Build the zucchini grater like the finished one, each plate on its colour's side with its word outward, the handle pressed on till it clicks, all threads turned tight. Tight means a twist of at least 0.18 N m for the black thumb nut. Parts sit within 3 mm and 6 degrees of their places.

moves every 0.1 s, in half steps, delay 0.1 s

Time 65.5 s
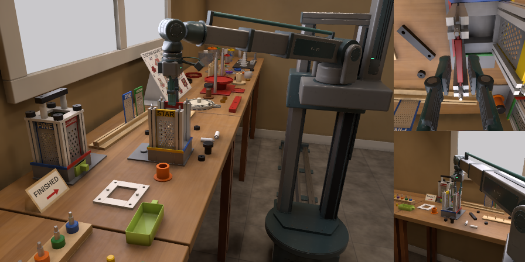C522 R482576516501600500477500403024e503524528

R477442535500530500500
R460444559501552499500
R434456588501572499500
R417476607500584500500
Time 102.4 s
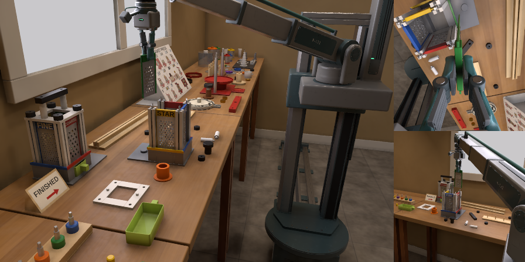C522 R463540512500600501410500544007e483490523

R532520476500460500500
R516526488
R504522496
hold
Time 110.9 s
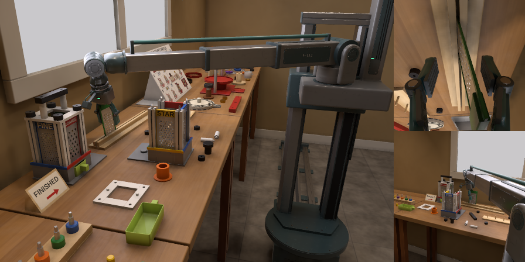C522 R418605541507597525405499531055e438550534

R501466504484502506500
R501458504479502506500
R501452504476502506500
R501450504476500506500
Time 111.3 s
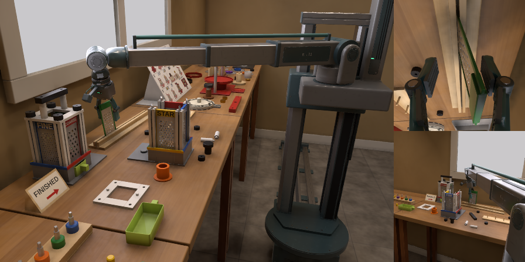C522 R418600541505598517405499532055e440545538

R501452504479500506500
R501460504481500506500
R500472503486500505500
R500480503
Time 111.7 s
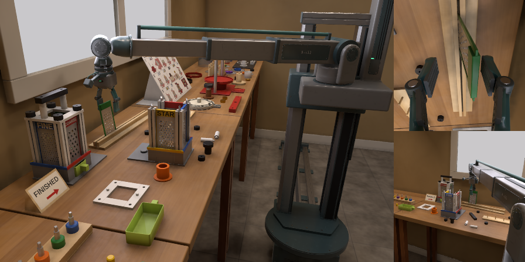C522 R419592542501600504405500532055e442537546

R500490500496500501500
R500496500
hold
hold
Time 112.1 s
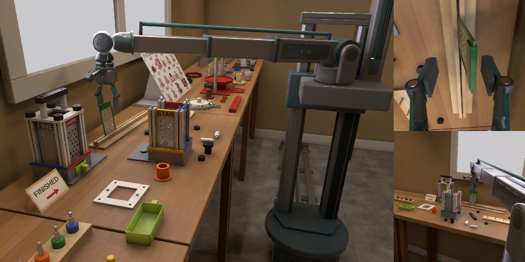C522 R418590542500600500405500532055e443535548

hold
R500500500500500500460
R500500500500500500460
R500500500500500500460
R500500500500500500460
R500500500500500500460
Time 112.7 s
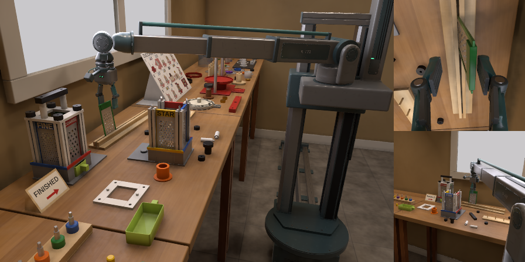C522 R418590542500600500405500532040e443535548

hold
hold
hold
hold
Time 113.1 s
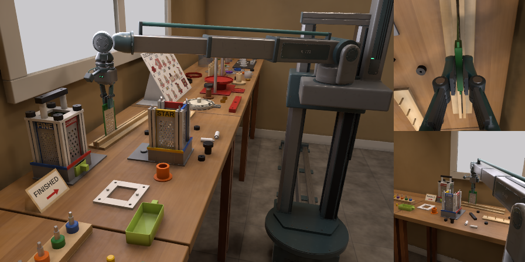C522 R418590542500600500405500532007e443535548

hold
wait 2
R500476500
R501452499
R506436495
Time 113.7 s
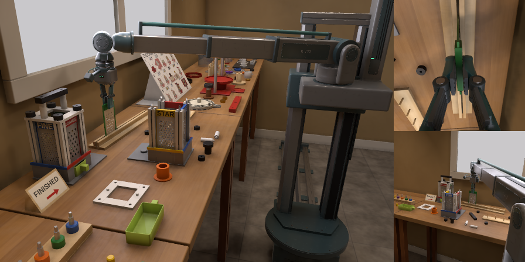C522 R418589542500600500405500532007e443534548

R515436486
R531430471500498500500
R550418454500496500500
R572404436500494500500
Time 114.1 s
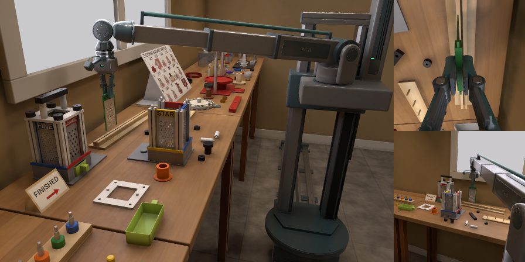C522 R420579540500600500405500532007e445524546

R585396424500492500500
R594396419500492500500
R598398417499492499500
R606404418499494499500
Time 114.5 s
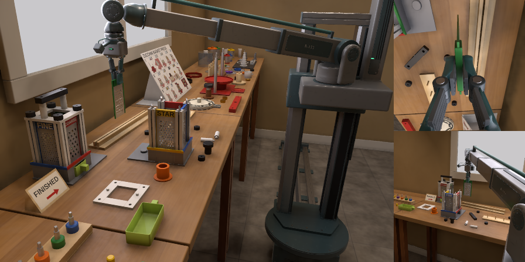C522 R434562528499600500404499528007e457510536

R613414419499494499500
R617428429501494499500
R614444438500494500500
R602462451
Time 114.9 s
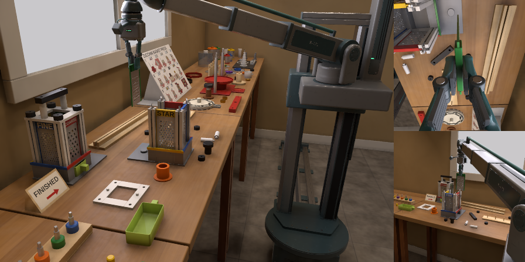C522 R452547515500600500403500525007e475496525

R582476465
R553498478499498499500
R526516490
R509520495
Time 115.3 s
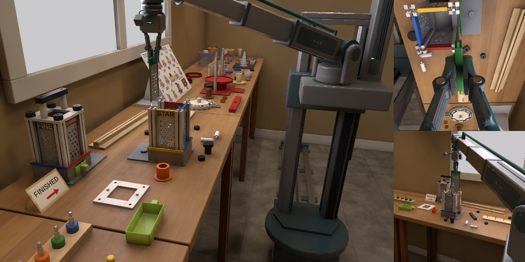C522 R468542508499600500403499523007e489492519

hold
hold
hold
hold
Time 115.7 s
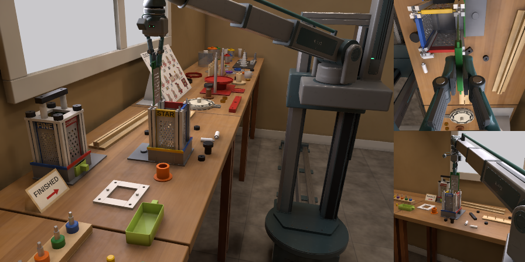C522 R469544508500600499403500522007e490494519

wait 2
R499504501
R497510503
R497514503
R499514501
R500514500
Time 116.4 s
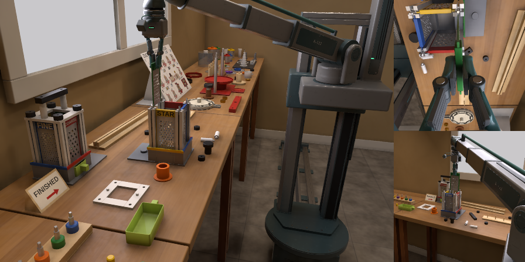C522 R468545508500600500403500522007e490495519

R501512499
R500510500
R500504500
hold
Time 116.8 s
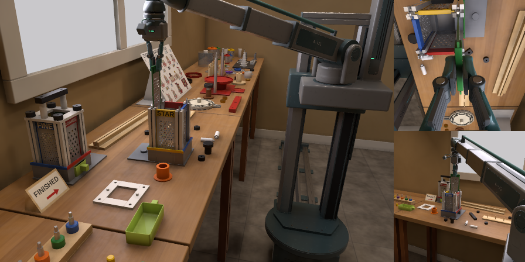C522 R468548508500600500403500522007e490497519

hold
R500524500
R500552500
R500578500
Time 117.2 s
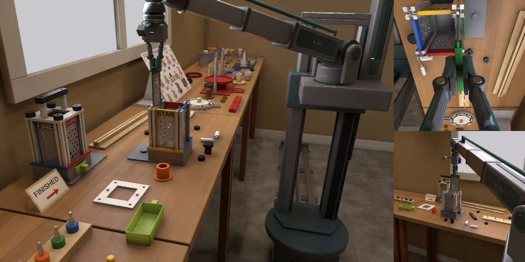C522 R468550508500600500403500522007e490498519

R501590499
R501592499
R501594499
R500590500
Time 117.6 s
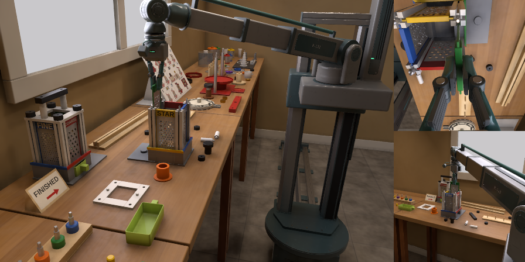C522 R468565508500600500403500522007e490511519

R500584500
R500566500
R500548500
R500526500
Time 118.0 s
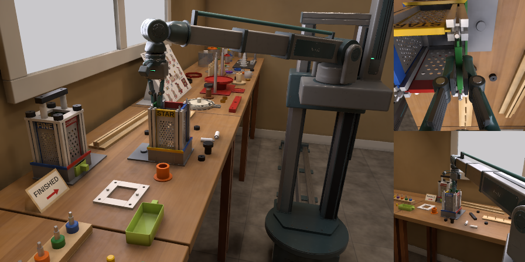C522 R468578508500600500403500522007e491523519

hold
hold
R500500500
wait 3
R500500500500500500515
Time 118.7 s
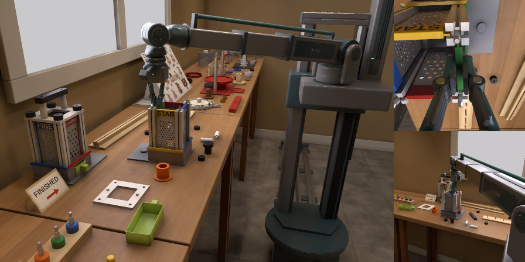C522 R468580508500600500403500522007e491526519

hold
hold
hold
hold
hold
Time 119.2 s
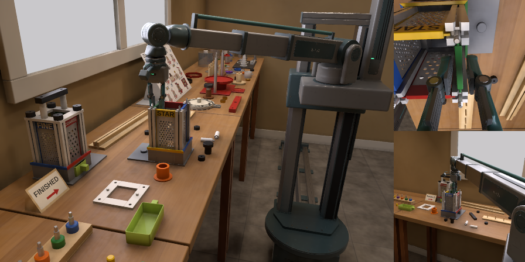C522 R468580508500600500403500522022e491526519

hold
R499482501
R499460501500500500520
R499446496
R496444487
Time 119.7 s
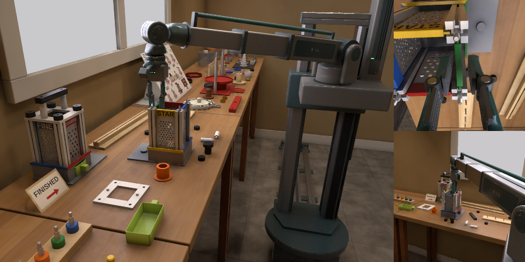C522 R468577508500600500403500522022e490524519

R490448460
R483452429
R478474397500502500500
R475500376
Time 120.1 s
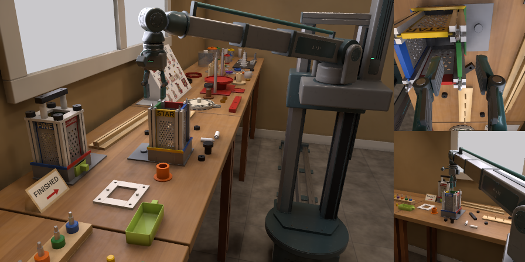C522 R467568502500600500402500522042e489516514

R478538365500502500500
R480568363500502500500
R485592366
R489602371500504500500
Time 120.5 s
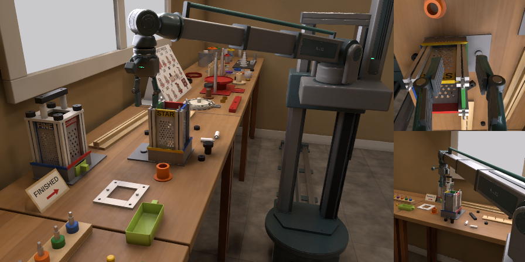C522 R463572481500600500403500523042e484518494

R490610378
R493614381
R494616391
R495612398
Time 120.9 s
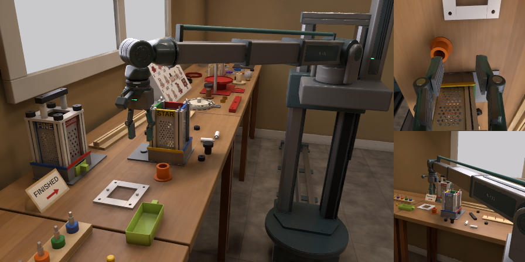C522 R462590459500600500403500525042e482534474

R497596415
R498582433500502500500
R499564457
R498552477
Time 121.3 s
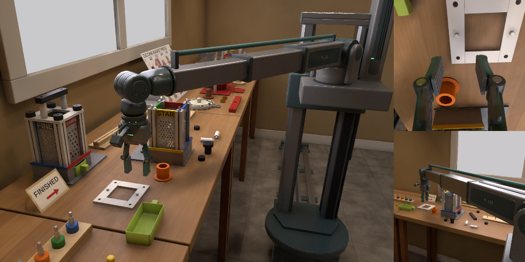C522 R461607444500600500403500525042e480550460

R499534493
hold
hold
hold
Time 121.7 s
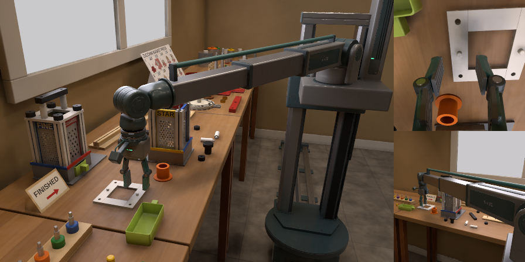C522 R461614441500600501403500526042e480556457

R500518500
R499536499
R499546499
R499542499
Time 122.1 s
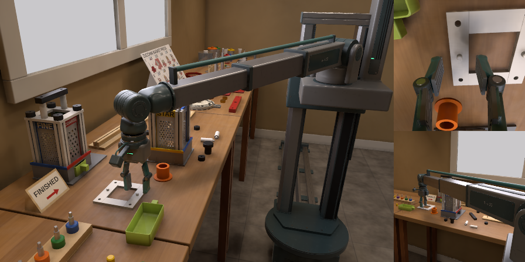C522 R461618441500600500403500526042e480559457

R500528500
hold
hold
R500500500500500500474
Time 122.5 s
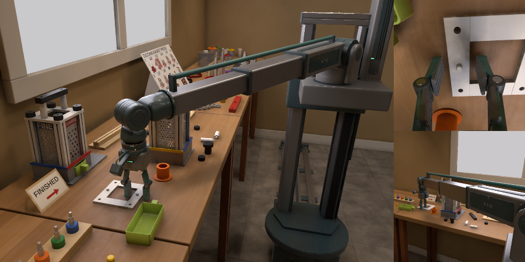C522 R461622441500600500403500526042e480564457

hold
hold
hold
hold
hold
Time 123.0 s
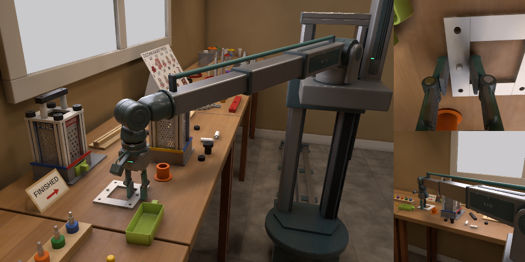C522 R461622441500600500403500526026e480564457

hold
hold
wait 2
R501474501
R504444507
